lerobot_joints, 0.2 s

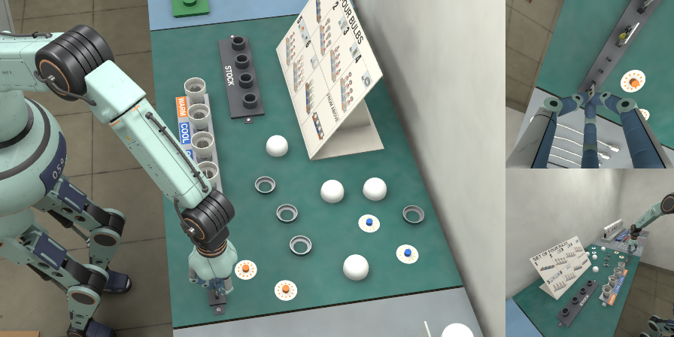R joints 27 49 78 4 47 -47, 512 -281 57, -1 -1 -100, 96 30 -1, 3, tips 0 -11 147, 8 6 145, -7 5 145. Torso joints 274. Base. Camera 710 -908 1265, -11 61 -78, 99 15 -2
{"j1.pos": 27.4, "j2.pos": 48.6, "j3.pos": 77.9, "j4.pos": 4.3, "j5.pos": 46.7, "j6.pos": -47.3, "grip.pos": 2, "thumb_x.pos": 0.0, "thumb_y.pos": -10.5, "thumb_z.pos": 146.9, "index_x.pos": 7.6, "index_y.pos": 5.6, "index_z.pos": 145.0, "middle_x.pos": -7.2, "middle_y.pos": 5.3, "middle_z.pos": 145.4, "t1.pos": 274.2, "forward.pos": 0.0, "left.pos": 0.0, "turn_left.pos": 0.0}

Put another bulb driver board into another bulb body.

{"j1.pos": 26.5, "j2.pos": 44.4, "j3.pos": 80.7, "j4.pos": 4.1, "j5.pos": 48.0, "j6.pos": -46.2, "grip.pos": 0, "thumb_x.pos": 0.0, "thumb_y.pos": -4.8, "thumb_z.pos": 144.3, "index_x.pos": 6.0, "index_y.pos": 1.9, "index_z.pos": 143.6, "middle_x.pos": -5.9, "middle_y.pos": 0.8, "middle_z.pos": 143.3, "t1.pos": 274.2, "forward.pos": 0.0, "left.pos": 0.0, "turn_left.pos": 0.0}
